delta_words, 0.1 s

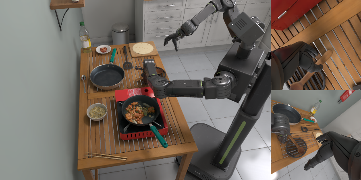R 231 807 1210, 0 100 0, -70 0 72, 81, tips 13 -10 103, 18 89 104, 3 90 105, -11 90 102, -24 88 86. L 47 1077 1195, -26 65 72, -22 -76 61, 34, tips 13 -16 104, 18 -62 105, 3 -63 105, -11 -63 103, -23 -84 88. Camera 1108, 0 71 71, 100 1 0

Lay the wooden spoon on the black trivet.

R right 0 L right 7 up 6 near 20 tipaway 0 close 1t500501500i500501500m500500500r500500500l500494497
